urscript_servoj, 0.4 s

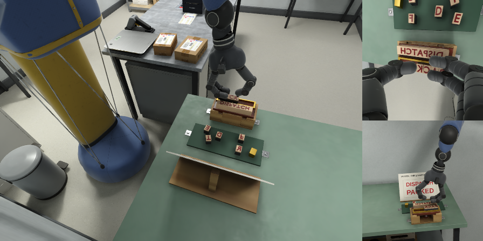R joints 107 2 -122 92 -58 -2 -14, 827 130 113, 30 -1 -95, -93 -23 -29, 20, tips 0 -22 159, 15 21 160, -15 20 160. Torso joints 756. Base. Camera 989 -377 589, -40 51 -76, 82 57 -5
servoj([1.8671, 0.0391, -2.1373, 1.6045, -1.0119, -0.0314, -0.2392])
rq_move(221)
set_thumb([0.000, -0.022, 0.159])
set_index([0.015, 0.021, 0.160])
set_middle([-0.015, 0.020, 0.160])
set_torso([0.756])
set_base([0.000, 0.000, 0.0000])

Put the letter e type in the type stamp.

servoj([1.8818, 0.1289, -2.1758, 1.7625, -0.9929, -0.1891, -0.1346])
rq_move(220)
set_thumb([0.000, -0.023, 0.159])
set_torso([0.758])
set_base([0.000, 0.000, 0.0003])
